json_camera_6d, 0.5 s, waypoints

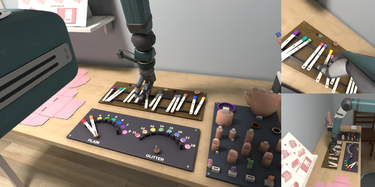R 7 19 757, -22 97 12, 49 0 87, 0, tips 43 45 120, 21 46 120, 5 40 64. Base. Camera 1273, -9 -82 -56
{"arm": {"position": [0.007, 0.019, 0.757], "rotation": [-0.845, -0.245, 0.475, 0.489, 0.005, 0.872], "gripper": 0.000, "thumb": [0.043, 0.045, 0.120], "index": [0.021, 0.046, 0.120], "middle": [0.005, 0.040, 0.064]}, "base": [0.000, 0.000, 0.000]}

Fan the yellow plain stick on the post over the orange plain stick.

{"arm": {"position": [-0.046, 0.028, 0.700], "rotation": [-0.903, -0.173, 0.393, 0.394, 0.027, 0.919], "gripper": 0.000, "thumb": [0.041, 0.045, 0.121], "index": [0.021, 0.046, 0.120], "middle": [0.005, 0.040, 0.064]}, "base": [0.000, 0.000, 0.000]}
